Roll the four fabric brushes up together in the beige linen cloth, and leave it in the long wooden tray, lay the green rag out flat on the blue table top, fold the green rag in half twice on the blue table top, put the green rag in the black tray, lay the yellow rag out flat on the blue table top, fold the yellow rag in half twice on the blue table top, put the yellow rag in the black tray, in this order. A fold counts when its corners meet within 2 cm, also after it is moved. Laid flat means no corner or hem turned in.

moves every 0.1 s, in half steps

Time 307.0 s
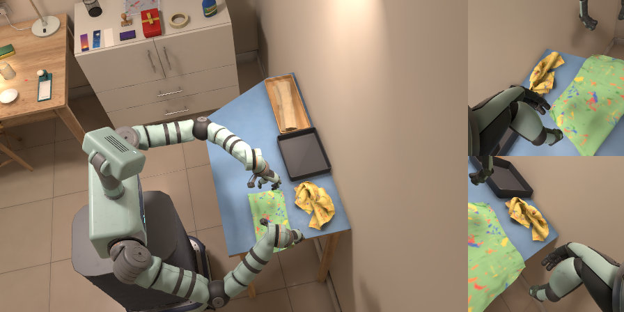C559 R519877382481598498591518538039t513513604i518565605m503565605e454865334 L501875438472596499404472497039t513487605i518435605m503435605e439843490

R496496499
L497496501
hold
R497496501500498500500
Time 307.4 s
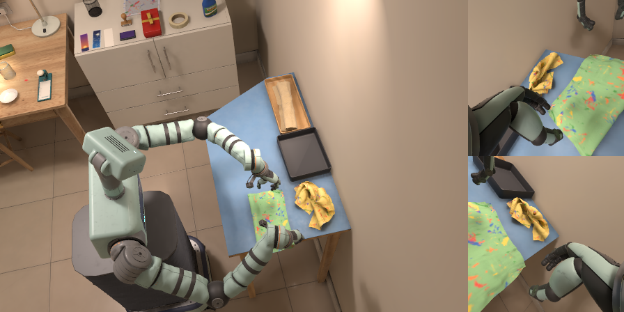C559 R519877382482598498590517540039t513513604i518565605m503565605e454865334 L500875438473596500404473499039t513487605i518435605m503435605e439843491

R497498497501494496500 L497504503500504500500
R495500494502490494500 L498512506500508500500
R495502490502486492500 L498516508499510502500
R493502487503482490500 L496522511499510502500
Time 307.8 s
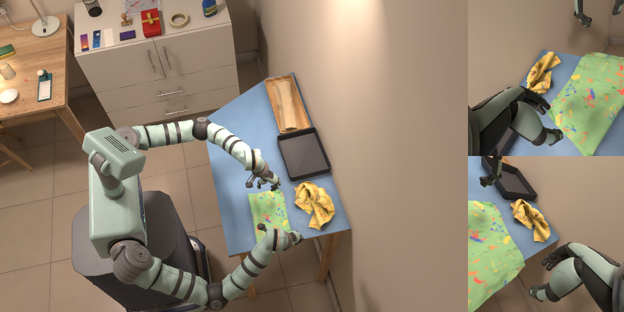C559 R518878381485599498588514546039t513513604i518565605m503565605e452867332 L500877439472596501404472503039t513487605i518435605m503435605e438845491

R492502487504480489500 L496526511501512503500
R493502487504480489500 L497526510501512503500
R493504487505480489500 L498526508499510502500
R494504486505480489500 L500526508499510502500
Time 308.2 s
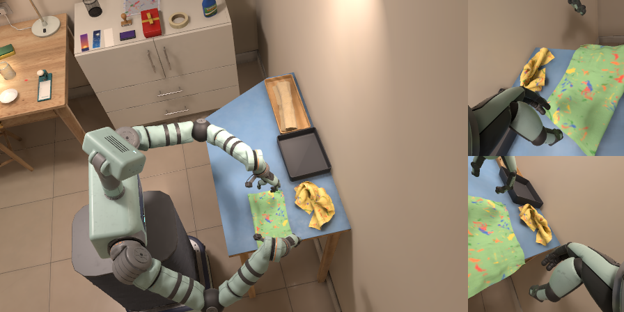C559 R518880377495600500580504560039t513513604i518565605m503565605e448871328 L500884441471595504405470512039t513487605i518435605m503435605e437849492

R494504486505480489500 L499528504500510500500
R494504486507480490500 L497526501500510500500
R492502485507478490500 L499526502500508500500
R494502486507478490500 L499528502500508500500
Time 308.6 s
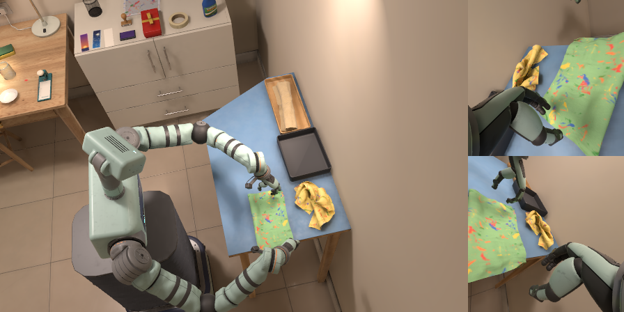C559 R517881374503600505569494572039t513513604i518565605m503565605e444874325 L500891442470595506407470519039t513487605i518435605m503435605e436853492

R493504487507482492500 L499526502500508500500
R495504490506484494500 L499522502500506500500
R496500492504486495500 L497516501
R495500494504490495500 L497510501501502498500
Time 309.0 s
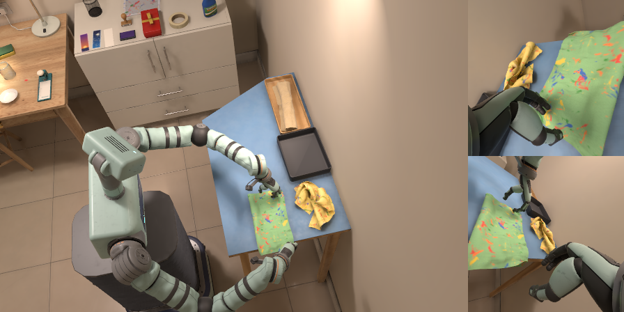C559 R517882372507599510559487580039t513513604i518565605m503565605e442876323 L501896442470595507408469523039t513487605i518435605m503435605e435855491

L497504501
hold
R497496501
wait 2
L497500501
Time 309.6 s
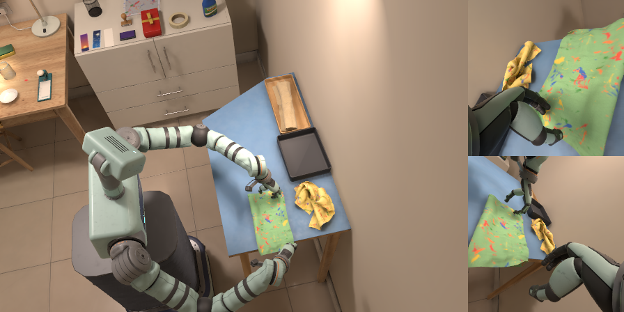C559 R517883371509599512557485581039t513513604i518565605m503565605e441876323 L501897442471595508408470523039t513487605i518435605m503435605e435856491

L497502501
L497504501
L497504501
L500500500
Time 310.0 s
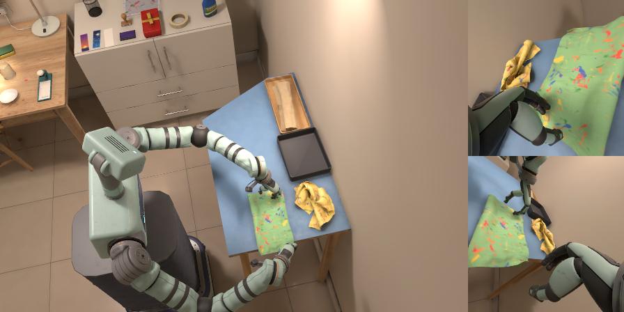C559 R517883371509599512557485581039t513513604i518565605m503565605e441876323 L501899442471595508408470523039t513487605i518435605m503435605e435857491

L502498501
L504496501
L506496502
L506496500
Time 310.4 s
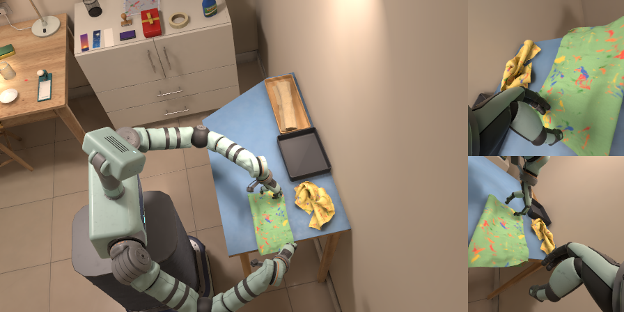C559 R517883371509599512557485581039t513513604i518565605m503565605e441876323 L502899442471595508408470523039t513487605i518435605m503435605e435856490

L506496500
L504496501
L502496501
hold
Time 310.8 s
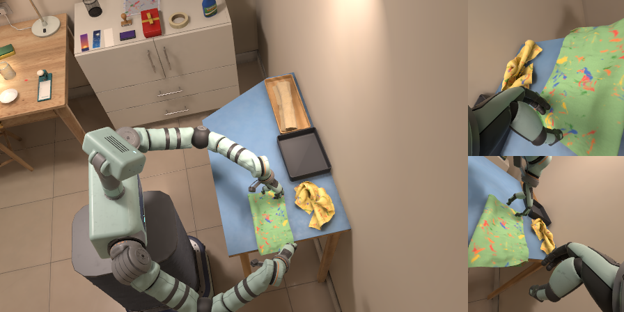C559 R517883371509599512557485581039t513513604i518565605m503565605e441876323 L504899442471595508408470523039t513487605i518435605m503435605e436856488

hold
hold
L497500501
hold
L497500501
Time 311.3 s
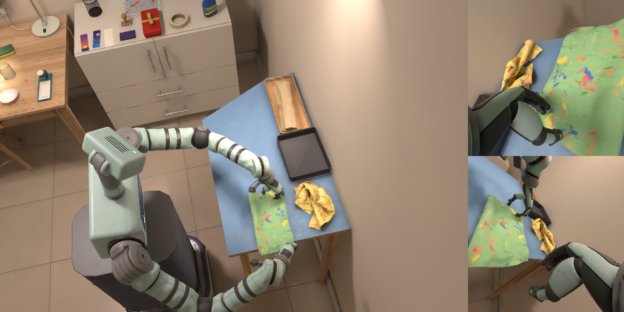C559 R517883371509599512557485581039t513513604i518565605m503565605e441876323 L504899442471595508408470523039t513487605i518435605m503435605e436856488

L497500501
L499500502
L502500501
L504498501
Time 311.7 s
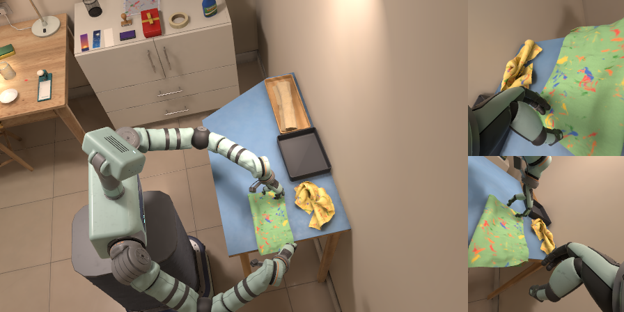C559 R516882371509599512557485581039t513513604i518565605m503565605e441876323 L504899442471595508407470523038t513487605i518436605m503435605e436856488

L506498502i500498501m501499501
L506498500
L504498499i500497501
L504498501m500498501
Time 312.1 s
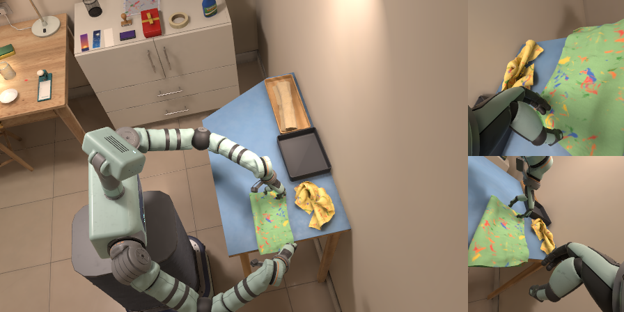C559 R516882371509599512557485581039t513513604i518565605m503565605e441876323 L506899442471595508408470523038t513487605i518437605m504435605e437855486

L502500501i500496500
hold
Li500496500
Li500496500
Li500496500
L497496501m500497500
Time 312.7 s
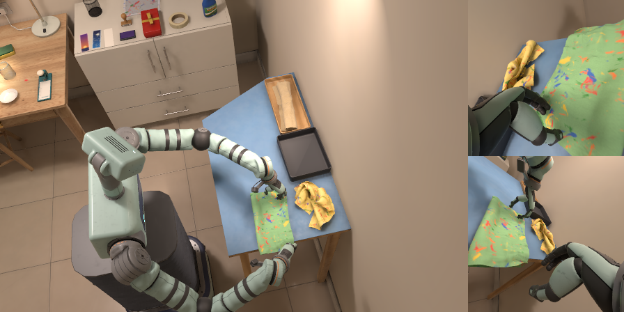C559 R516882371509599512557485581039t513513604i518565605m503565605e441876323 L507899441471595508407470523039t513487605i518435605m504435605e437855486

L497484503
L494472505
L490470505498502499500i500501500m500501500
L486474506499504497500i500502500
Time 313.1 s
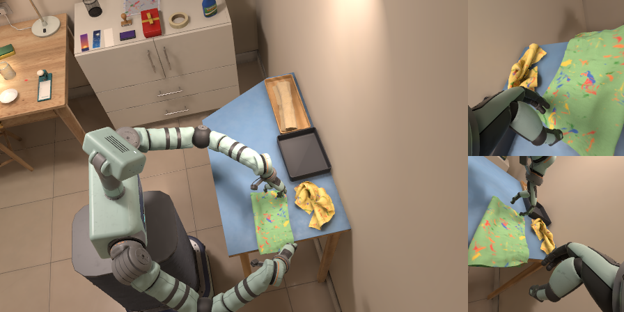C559 R517883371509599512557485581039t513513604i518565605m503565605e441876323 L506895442472596508408471524041t513487605i518432605m504433605e437853488

L485480508498508493500
L485484508497512491500i500502500
L488488505498508493500
hold
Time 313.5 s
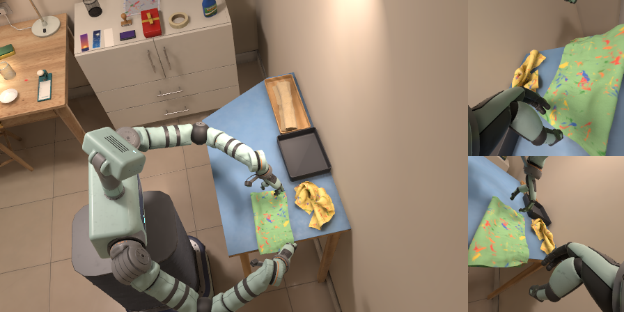C559 R516882371509599512557485581039t513513604i518565605m503565605e441876323 L504892443477597508408476530040t513487605i518434605m504434605e435854493

hold
hold
L490492505496510492500t500495500i500505500m500505500
L481488509493520483500
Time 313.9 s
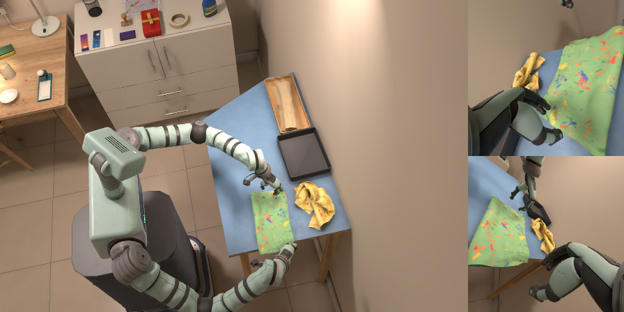C559 R517883371509599512557485581039t513513604i518565605m503565605e441876323 L503892444482598507409480535036t513485605i518437605m504436606e434855494

L478488510491524481500i500505500m500505500
L478490510490524480500i500502500m500501500
L478492510488526479500t500493499i500505499m500503499
L479492508488528479500t500499500i500501500m500501500
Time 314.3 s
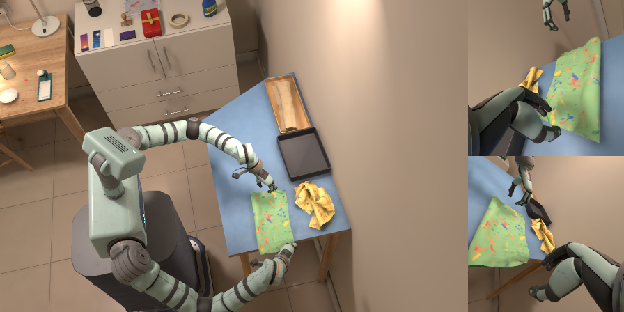C559 R516882371509599512557485581039t513513604i518565605m503565605e441876323 L499890445499600501416498554026t513480604i518442605m504440605e427861503

L479494508487526481500
L481498509488524484500i500498500
L483498507488524486500
L482498505487524488500i500499500
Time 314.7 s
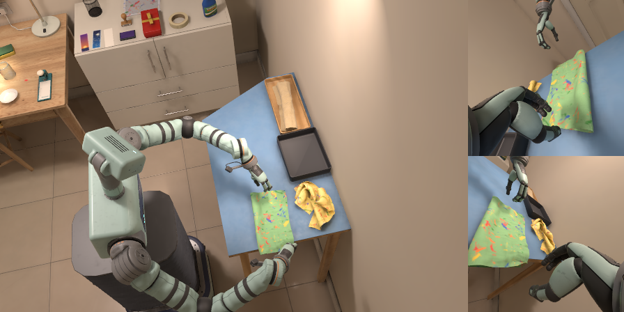C559 R516882371509599512557485581039t513513604i518565605m503565605e441876323 L495890446511599491428514568028t513481605i518441605m504440605e419866509

L481500507488524490500
L481500507490524491500
L482502505490524493500
L481504507488526492500
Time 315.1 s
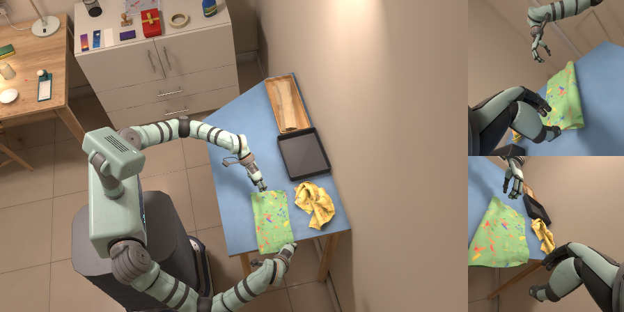C559 R516882371509599512557485581039t513513604i518565605m503565605e441876323 L492890447515597482441523578028t513481605i518440605m504440605e414869512

L481504507488526492500
L484504505488524492500
L486506504487524494500
L486506504487524494500
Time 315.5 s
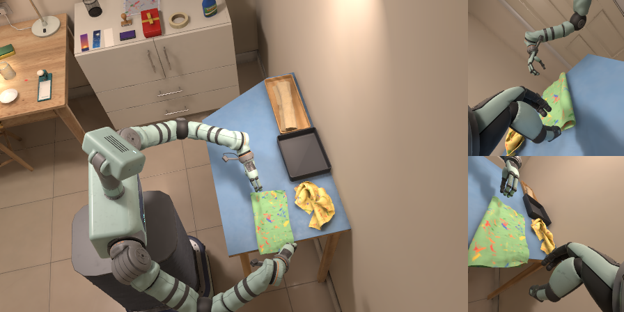C559 R516882371509599512557485581039t513513604i518565605m503565605e441876323 L489892448515594468461535585028t513481605i518440605m504440605e410872513

L489510503485522493500
L491510501483520495500
L493512502485516495500
L496514501485512495500
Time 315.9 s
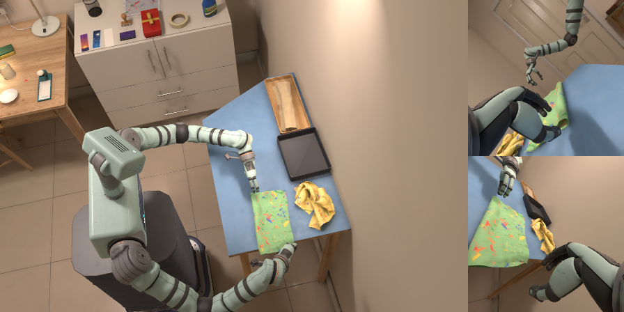C559 R517882371509599512557486581039t513513604i518565605m503565605e441876323 L487895448514588455475547584028t513481605i518440605m504440605e409876510

L498516499487510496500
L499518497490506497500
L499512497494502498500
hold
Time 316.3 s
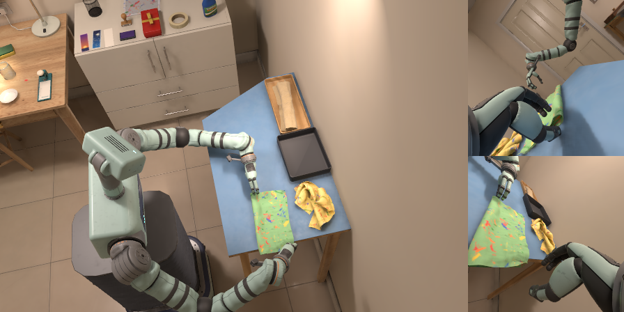C559 R517883371509599512557486581039t513513604i518565605m503565605e441876323 L487898447514584448479553582028t513481605i518440605m504440605e409879507

hold
hold
L497496497
L497496491
L496496486
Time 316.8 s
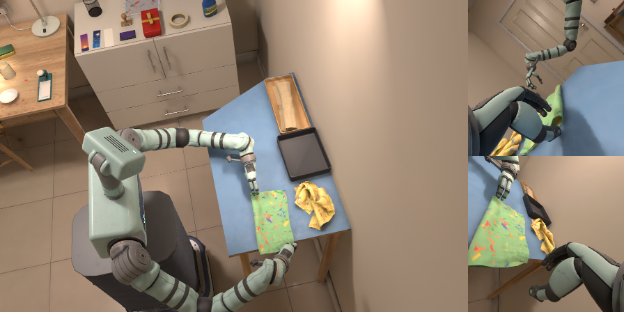C559 R516882371509599512557486581039t513513604i518565605m503565605e441876323 L487898447514585449479553582028t513481605i518440605m504440605e409880506

L497496484
L499498483
L500498481
L500496481
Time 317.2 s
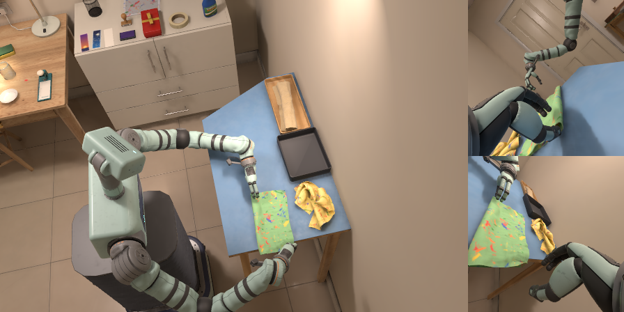C559 R516882371509599512557485581039t513513604i518565605m503565605e441876323 L487898443514585449479553582028t513481605i518440605m504440605e409880505

L501496484
L504494487
L506492487
L507492490
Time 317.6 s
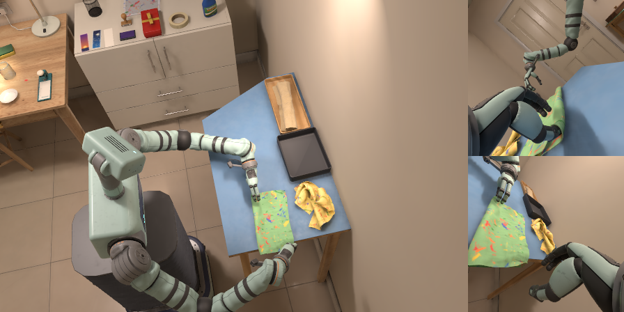C559 R517882371509599512557485581039t513513604i518565605m503565605e441876323 L489898439514585449479553582028t513481605i518440605m504440605e411880503

L506494495
L501496498
L498496499
hold
hold
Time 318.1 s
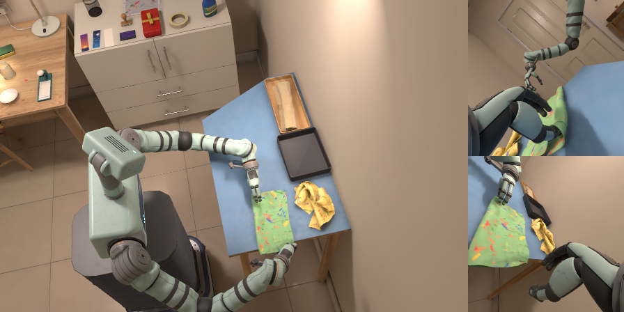C559 R516882371509599512557485581039t513513604i518565605m503565605e441876323 L490897439514585449479553582028t513481605i518440605m504440605e412880502

L504496501
L510496501
L514496502
L516494501
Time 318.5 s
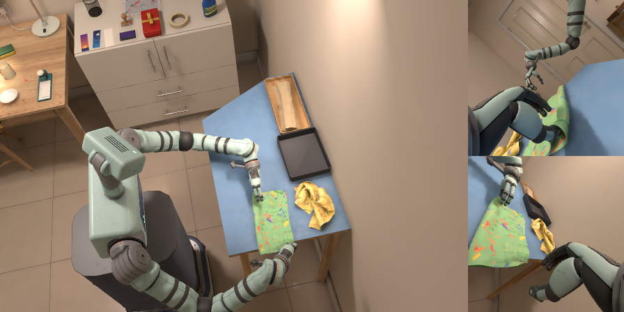C559 R517883371509599512557486581039t513513604i518565605m503565605e441876323 L492897439514585449479553582028t513481605i518440605m504440605e414879501

L520494502
L520494502
L521496500
L521496500
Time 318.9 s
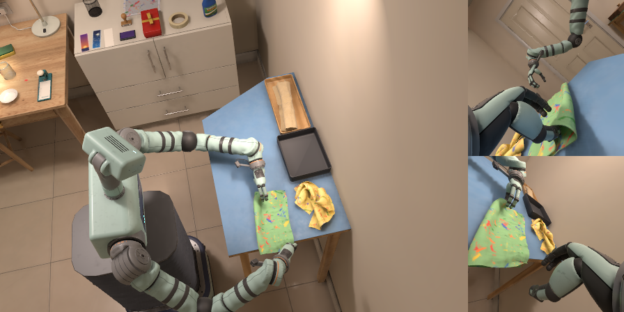C559 R517882371509599512557485581039t513513604i518565605m503565605e441876323 L496897439514585448479553582028t513481605i518440605m504440605e418876498

L522496503
L522498503
L518496502
L515496500
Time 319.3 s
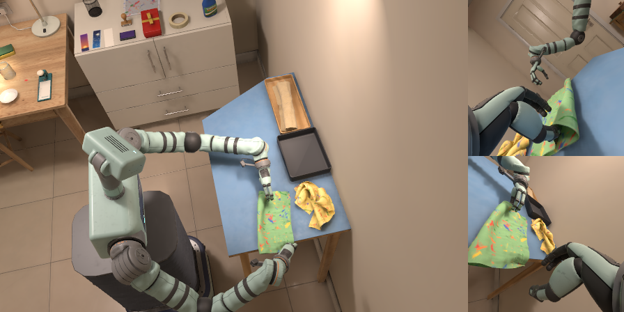C559 R517883371509599512557486581039t513513604i518565605m503565605e441876323 L502897439514585448479553582028t513481605i518440605m504440605e423873495

L512496502
L508496500
L504496501
hold
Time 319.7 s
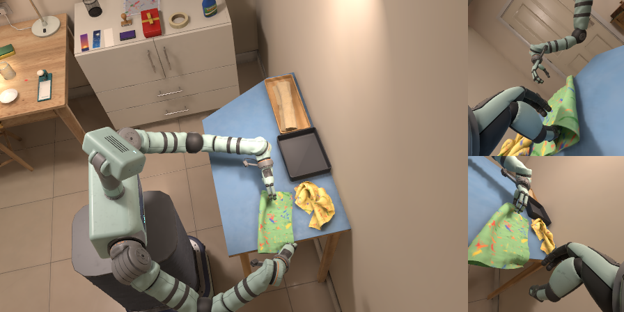C559 R517883371509599512557485581039t513513604i518565605m503565605e441876323 L505896439514585449479553582028t513481605i518440605m504440605e425872493

hold
hold
L494498500
L488498498
L484498497
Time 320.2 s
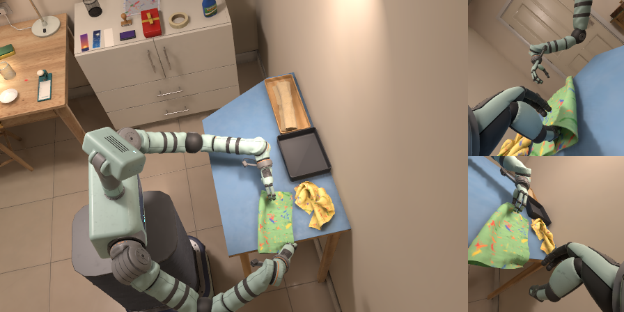C559 R517883371509599512557485581039t513513604i518565605m503565605e441876323 L503897439514585449479553582028t513481605i518440605m504440605e424872494

L482498497
L480496496
L480498496
L480498496
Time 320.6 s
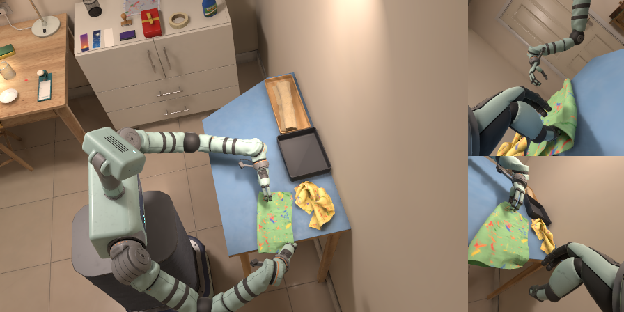C559 R516882371509599512557485581039t513513604i518565605m503565605e441876323 L500897438514585449479553582028t513481605i518440605m504440605e421875496

L480500496
L482502497
L486504498
L490504499
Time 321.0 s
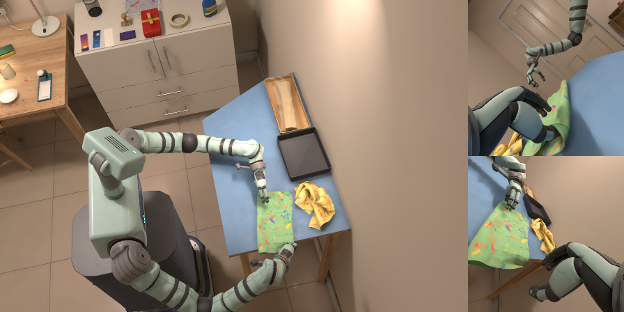C559 R516882371509599512557485581039t513513604i518565605m503565605e441876323 L497898438514585449479553582028t513481605i518440605m504440605e418877497

L494504500
hold
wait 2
L496498501
L491498503
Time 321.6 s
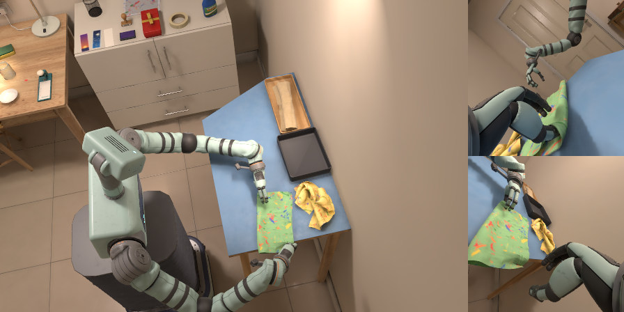C559 R517883371509599512557485581039t513513604i518565605m503565605e441876323 L496899438514585449479553582027t513480604i518440605m504440605e418878497

L484498503
L482498505
L482498505t500502500
L482498505
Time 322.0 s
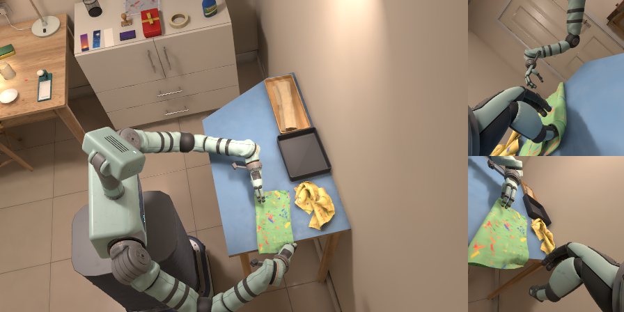C559 R516882371509599512557485581039t513513604i518565605m503565605e441876323 L493899439514585449479553582027t512480604i518440605m504440605e415879500

L482498505
L482498505t501503501
L482498505
L482498505t501504501
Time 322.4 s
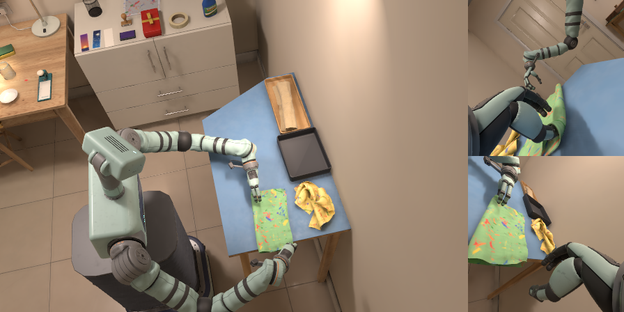C559 R516882371509599512557485581039t513513604i518565605m503565605e441876323 L489899440514585449479553582027t512480604i518440605m504440605e412880502

L486498504
L491498501
L494500500
Lt501504500
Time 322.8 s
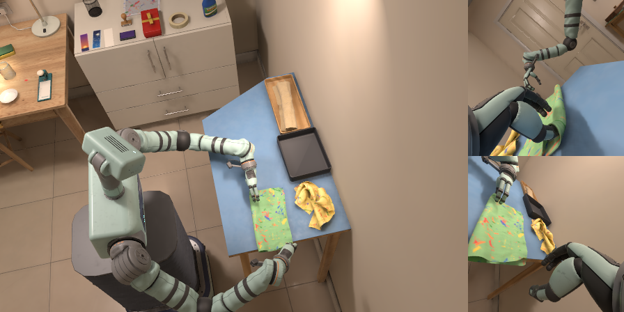C559 R516882371509599512557485581039t513513604i518565605m503565605e441876323 L488899440514585449479553582027t512480605i518440605m504440605e410881503

hold
Lt501505501
L497498501t501505501
L497494501
L497490503
L496492507t500504500
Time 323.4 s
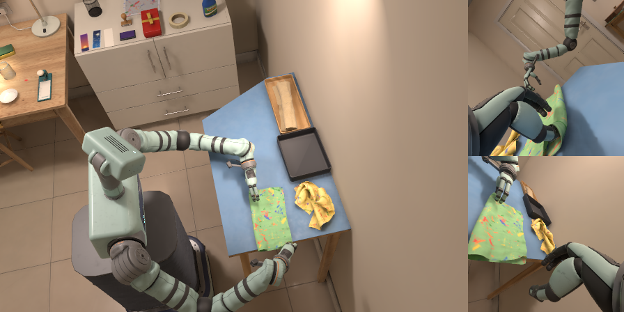C559 R517883371509599512557485581039t513513604i518565605m503565605e441876323 L487898440514585449479553582030t513483605i518440605m504440605e410881503

L497494510t500501500
L496496513t500498500
L495496515t499497500
L494496519
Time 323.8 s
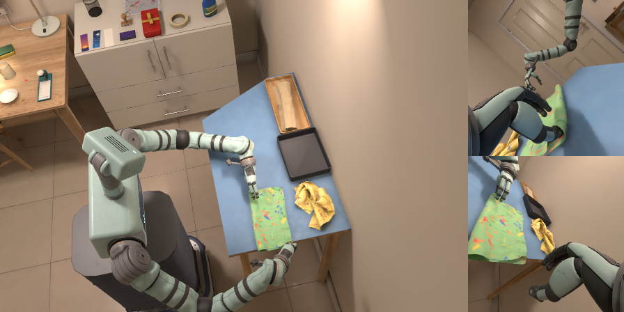C559 R517882371509599512557485581039t513513604i518565605m503565605e441876323 L487898443514585449479553582031t513483605i518440605m504440605e409880505

L493496521
L495496517
L496494513
L495488515
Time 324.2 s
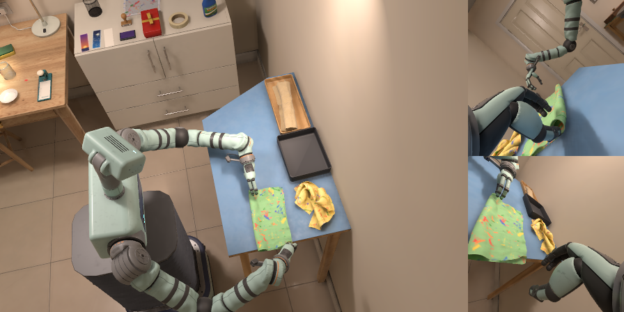C559 R516882371509599512557485581039t513513604i518565605m503565605e441876323 L486897447514585449479553582029t512482605i518440605m504440605e408880507

L494480519
L495472517
L496466513502500501500
L499464504506500502500
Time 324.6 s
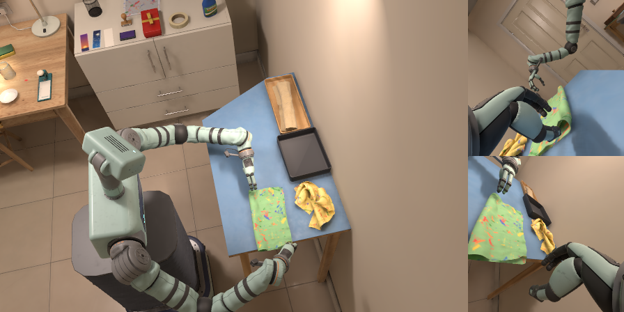C559 R516882371509599512557485581039t513513604i518565605m503565605e441876323 L485892451514585449479553582029t512482605i518440605m504440605e407877510

L501464498508500502500
L500466492513500504500
L502466488520500504500
L506466481524500505500
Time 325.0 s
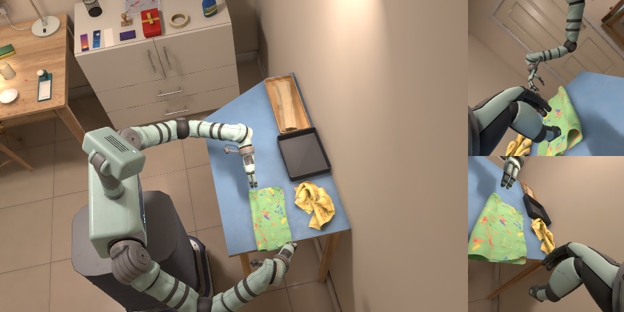C559 R517882371509599512557486581039t513513604i518565605m503565605e441876323 L486885449512590459477543587029t512482605i518440605m504440605e412871513

L508468473525500506500
L508472469527500506500
L509476465527500506500
L508480467524500505500
